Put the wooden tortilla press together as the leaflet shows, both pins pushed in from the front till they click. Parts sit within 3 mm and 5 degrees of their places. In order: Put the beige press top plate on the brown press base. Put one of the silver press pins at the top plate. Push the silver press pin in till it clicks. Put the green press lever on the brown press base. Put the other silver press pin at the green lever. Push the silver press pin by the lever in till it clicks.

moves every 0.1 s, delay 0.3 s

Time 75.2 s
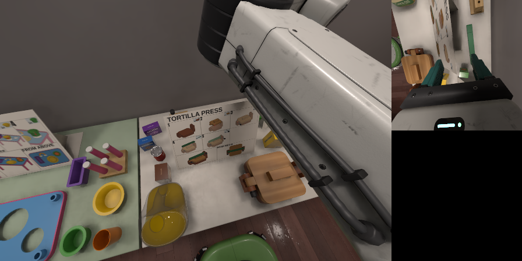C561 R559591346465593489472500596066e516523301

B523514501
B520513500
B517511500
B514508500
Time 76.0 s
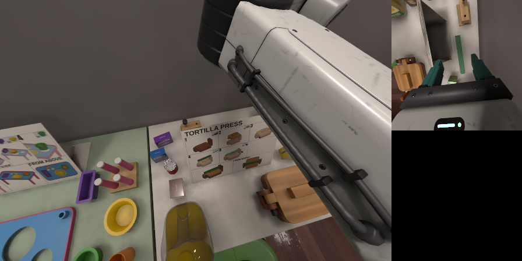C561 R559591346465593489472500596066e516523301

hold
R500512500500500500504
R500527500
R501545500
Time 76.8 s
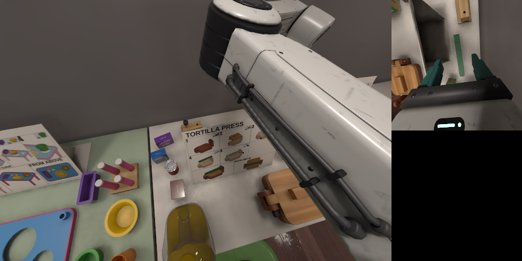C561 R559608347464593489472501596070e518534302

R503564500e516538499
R499562498e514536497
R495558498e512533495
R493545498500501500500
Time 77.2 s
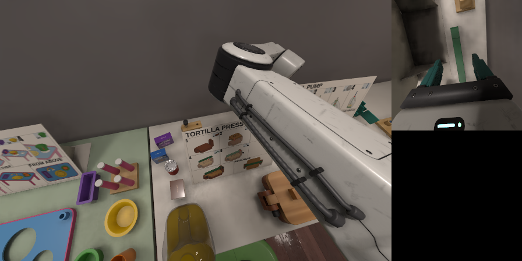C561 R560636347464593490473500596070e524549303

R493530498
R496515498
hold
R500499500
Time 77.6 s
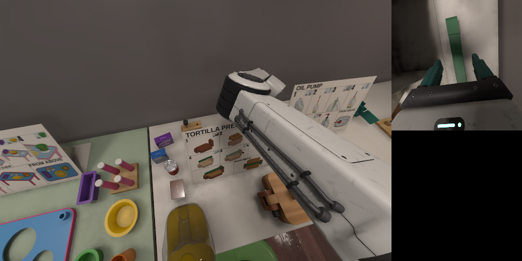C561 R558656346464593490474501596070e528560301

hold
hold
hold
R496509499500500500484
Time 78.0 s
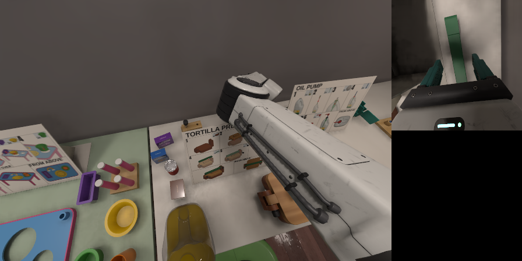C561 R557657346464593490474500597070e528561301

R493519498
R491524497
R491523497
R491521498
R493517498
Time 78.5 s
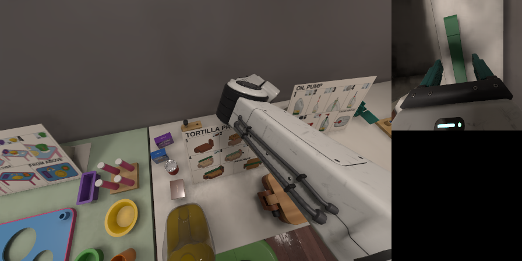C561 R555662345464593490474500597066e529565299

R496509499
hold
R500500500
R501500500501499500460
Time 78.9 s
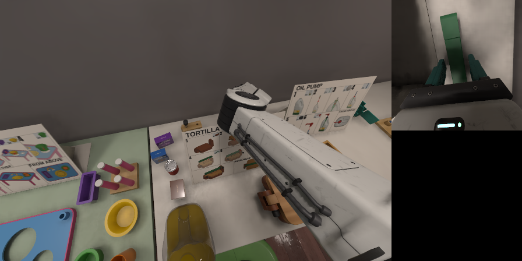C561 R552670344464593490474500597054e529569297

R501500500501499500460
R500499500500500500460
hold
hold
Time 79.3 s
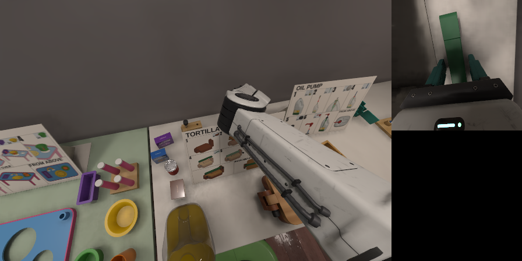C561 R552671344464593490473499596054e529569297

R500500499500500500460
R500500499500500500463
hold
hold
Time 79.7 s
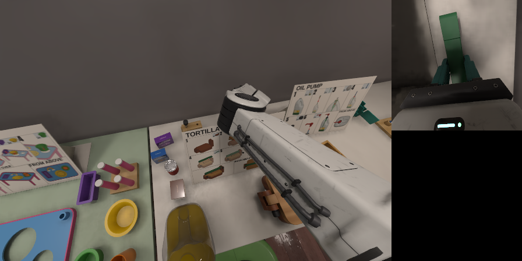C561 R552670344464593490473500596034e529569297

hold
R500500500
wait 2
R500486500e493489503
R500472500e486480504
R499460501e482474504
R500455500e481473503
R500451500e482471503
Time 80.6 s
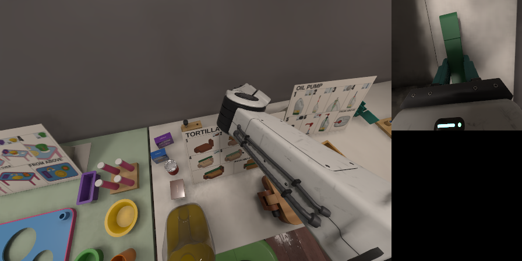C561 R552667344464593491474500596034e526565298

R500451500e484471503
R500452500e486472502
R500453500e488474501
R500452500e488472500
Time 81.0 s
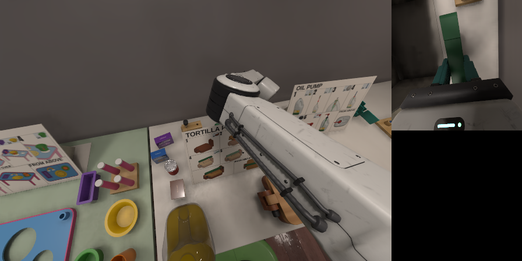C561 R552648344464593491474499596034e519553300

R501452500e490472500
R500452499e490472499
R500452500e491472498
R500453500e494474499
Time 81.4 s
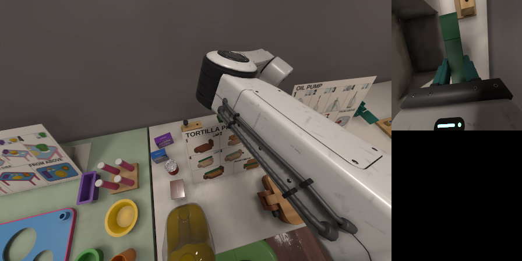C561 R552628344464593491474500596034e514542300

R501453498499501499500e493472498
R506455485497509497500
R511457473495518494500
R519463467493525492500
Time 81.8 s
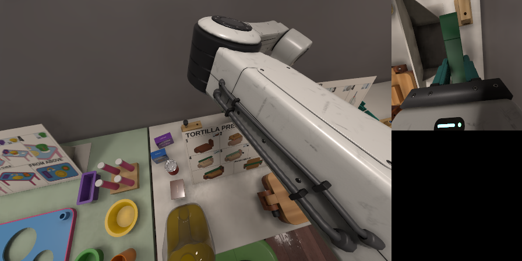C561 R552605344464593490474500597034e511530299

R526468467492529490500e491484493
R531474468492530490500
R533479470493530490500
R534484472494531491500
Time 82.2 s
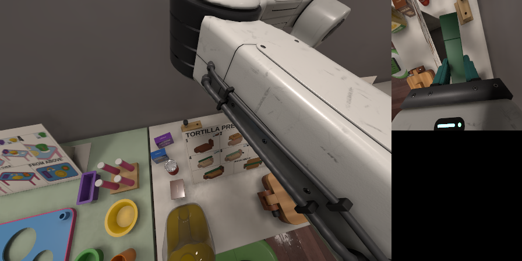C561 R558591333470595493502508600034e505521295

R534487473495531491500
R534491474496531491500e508502505
R535494475497531491500e509503506
R535497476498531491500e510508507
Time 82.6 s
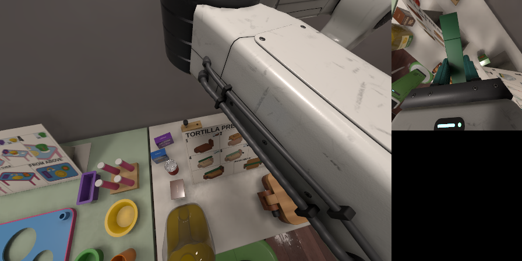C561 R572582321481598495547514587034e506521296

R535500476499531491500e513510508
R534503476500531492500e512510508
R533506476500532492500e513512508
R532510477501532492500
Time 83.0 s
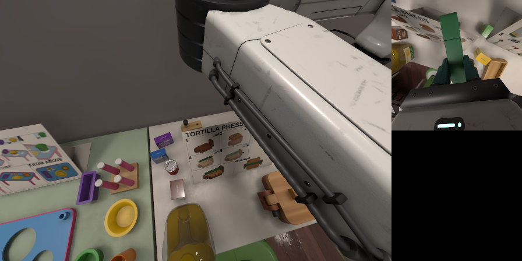C561 R586580310492600498582508556034e510523299

R531512477502531492500
R528516476503531493500
R527518476504531493500e514515506
R525521476505531493500
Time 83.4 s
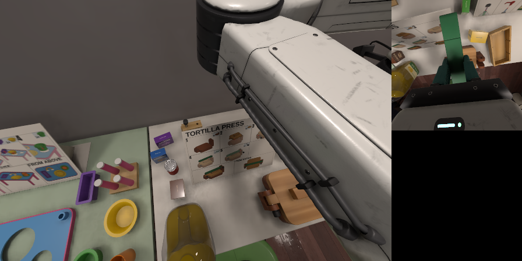C561 R600583300503600501599497512034e517528302

R523524475505531494500
R520527474506531494500
R517528474507531494500
R513530472508530494500
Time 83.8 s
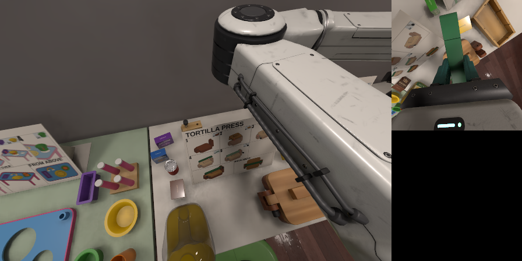C561 R611592290514599504593488466034e523537305

R511532471509530494500e509515500
R508535469510530495500
R506538467510530495500
R503542467510527496500
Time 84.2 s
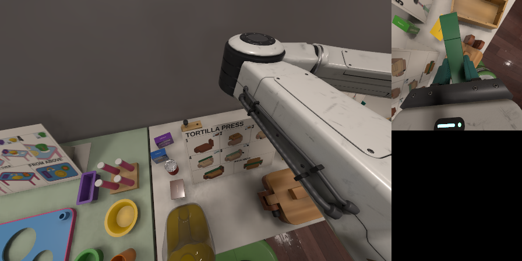C561 R618605279525597506567488427034e528545305

R500544470509523497500
R500541482506514498500
R500534494
R500520500
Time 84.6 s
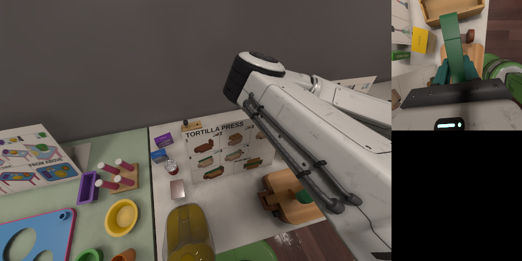C561 R621623265534594508531497405034e533554305

R500508500
hold
hold
hold
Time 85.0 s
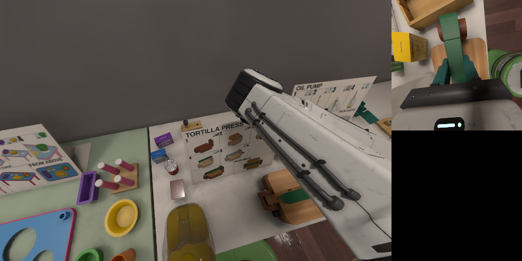C561 R621635262536593509523500403034e534559303

R500503500
R500506500
R500509500
R499510500
R499512500e497509496
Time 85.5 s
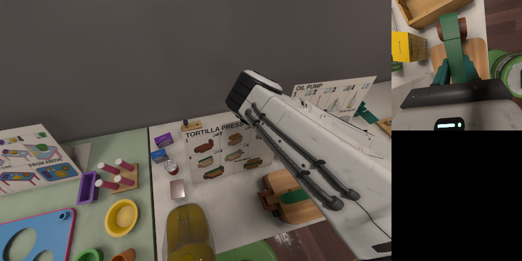C561 R621637262536593509523500403034e534560303

R500514500
R500514500
R500511500
R500507500
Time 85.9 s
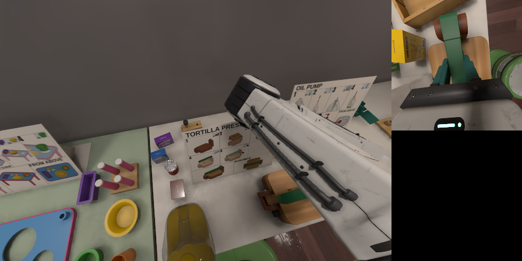C561 R621641262536593509523500403034e534563301

hold
R500501499
hold
hold
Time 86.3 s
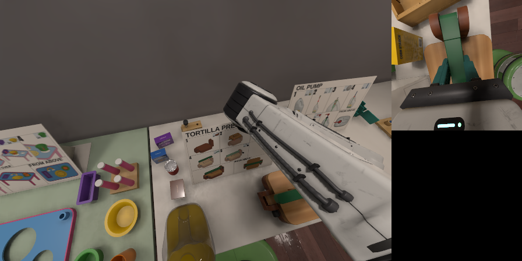C561 R621646262536593509523500403034e534565301

R500502499500500500514
hold
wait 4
R497493500
R493481498
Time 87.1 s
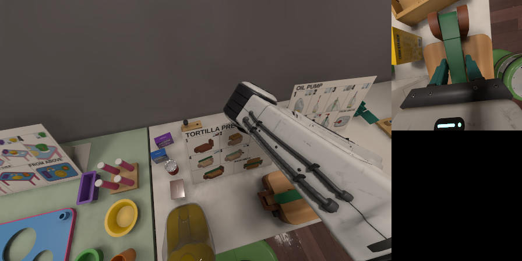C561 R621646262536593509523500403048e534565301

R490466498
R491452499e491472507
R493442502499498501500e492467508
R494437507497494503500e495461509
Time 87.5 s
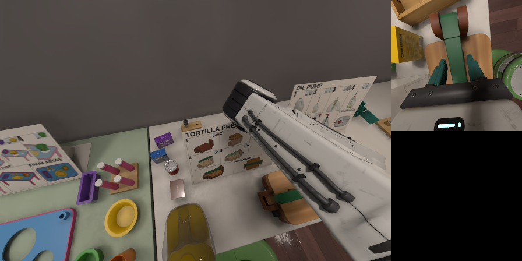C561 R619641261536593509523500403048e532560302

R493436514496489505500e496458508
R491437521494483507500e494456505
R488440527493477508500
R484443534493473510500
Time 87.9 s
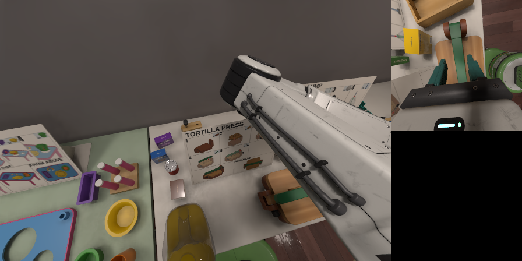C561 R616616264533594508529498404048e529544305

R478449540493471511500
R472456545494469511500
R465465547496468512500
R460474548498467513500e477469486
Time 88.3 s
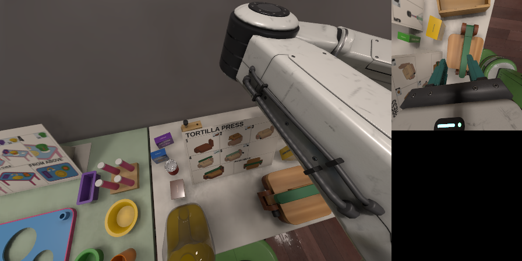C561 R610591276518598508559496420048e522527305

R455484547499467513500e478473485
R452492545501467513500e480480486
R450499541503467513500e482484487
R448506538505467513500
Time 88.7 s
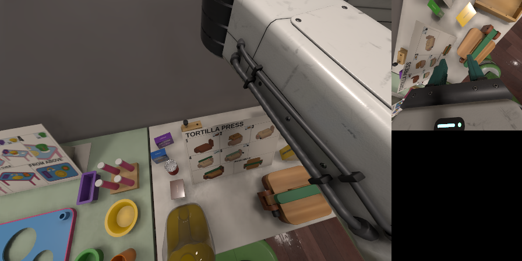C561 R592577298495600506592507461048e512514299

R447512535507467514500
R446516532508468514500
R446520529510469514500e493499495
R446524527512470514500e495502497
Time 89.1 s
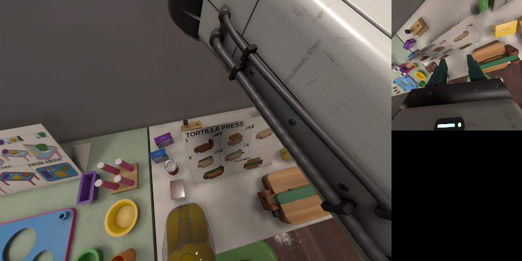C561 R573578312476597504597523502048e506510294

R447527525514470514500e496507499
R446530522515471514500e496512500
R446533520516472514500e497516501
R447536519517473515500
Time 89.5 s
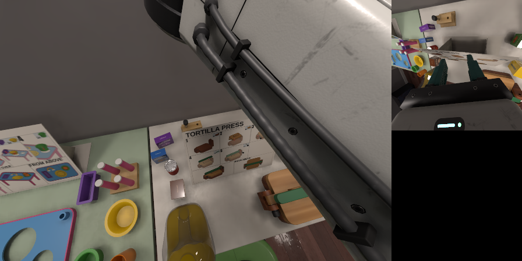C561 R550587325456590503579538548048e503511292

R447539518519475515500
R448542516520477514500
R451546514520479513500
R454549512519481513500
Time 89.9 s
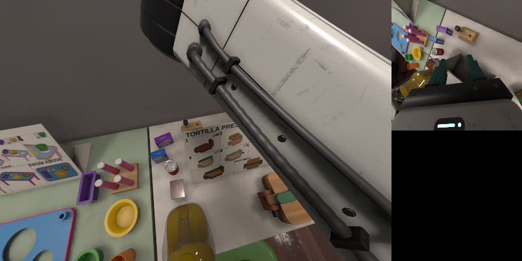C561 R527601333437578500543535583048e502520293

R460552511517484512500e510541505
R466554510515487510500e513542504
R475549508512491507500e514539503
R484539505508495504500
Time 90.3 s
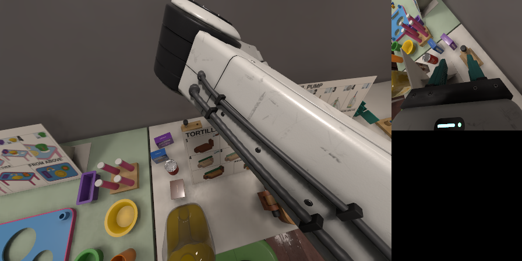C561 R506621339424565498510515598048e503536294

R492524503504499502500
R497511501
hold
R501500500500500500500
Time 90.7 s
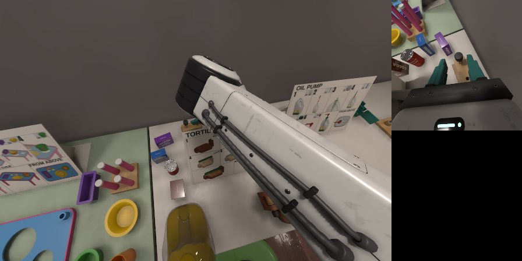C561 R496639341418558497497501600048e508549295

hold
hold
R495504501
R489509501
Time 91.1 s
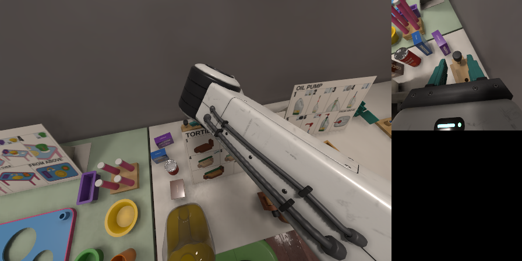C561 R496641342418557497497500600048e508550295

R485511500
R485511499
R486510499
R488508499
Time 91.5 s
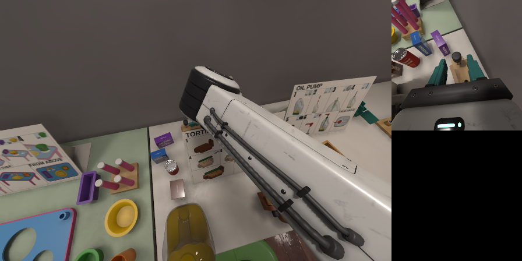C561 R493643342418557497497500600048e508552294

R493504500
hold
hold
R500500499500500500460
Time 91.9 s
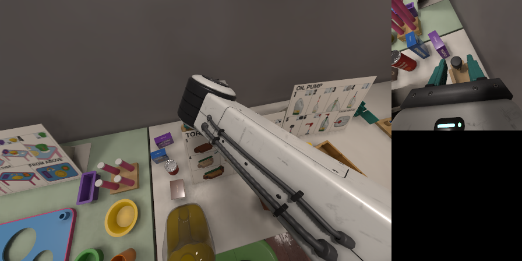C561 R487647342418557497497500600048e507554293

R500500499500500500460
R500500500500500500460
hold
hold
R500499499500500500460
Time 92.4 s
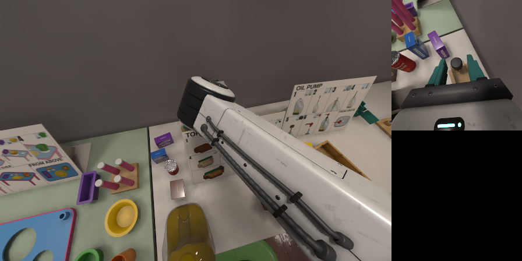C561 R487648342418557497497500600048e507554292

R500499499500500500467
hold
hold
hold
